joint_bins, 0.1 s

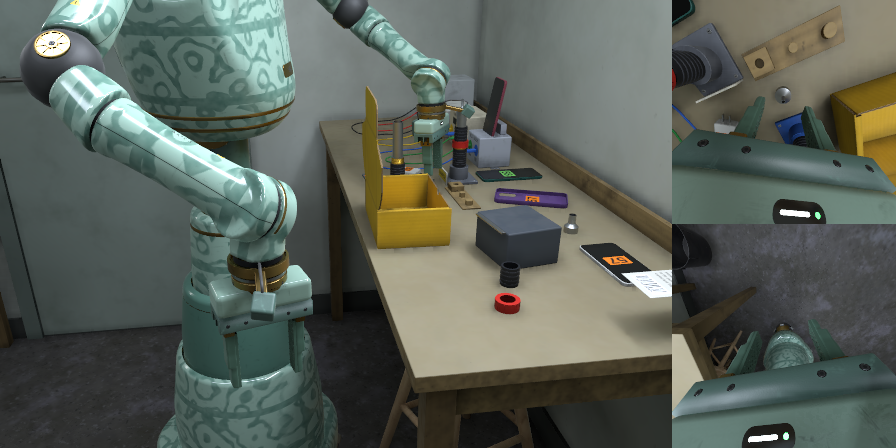R joints -15 52 -2 77 -147 77 26, 245 -559 893, 0 -2 -100, -84 -55 1, 66. L joints 41 41 -76 77 -144 70 3, 416 276 889, 6 -2 -100, -32 -95 0, 52. Torso joints 551. Base. Camera 453 -1152 1346, -18 90 -39, 98 18 -3

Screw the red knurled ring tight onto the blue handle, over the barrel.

128 128 128 128 128 128 128 153 127 127 128 126 128 127 128 120 128 128 128 128
